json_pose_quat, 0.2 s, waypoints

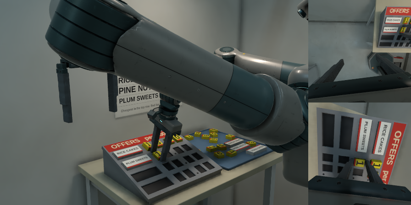R 600 57 88, 31 -5 -95, 94 -15 31, 49. L 501 418 335, 0 0 -100, 0 -100 0, 128. Base. Camera -121 850 510, 67 -72 -20, -73 -68 -2
{"right": {"position": [0.600, 0.057, 0.088], "rotation": [0.118, 0.751, 0.641, 0.103], "gripper": 0.049}, "left": {"position": [0.501, 0.418, 0.335], "rotation": [0.001, 1.000, 0.000, -0.001], "gripper": 0.128}, "base": [0.000, 0.000, 0.000]}

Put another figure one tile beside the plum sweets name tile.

{"right": {"position": [0.598, 0.057, 0.096], "rotation": [0.123, 0.750, 0.641, 0.105], "gripper": 0.050}, "left": {"position": [0.500, 0.418, 0.336], "rotation": [0.000, 1.000, 0.000, 0.000]}, "base": [0.000, 0.000, 0.001]}
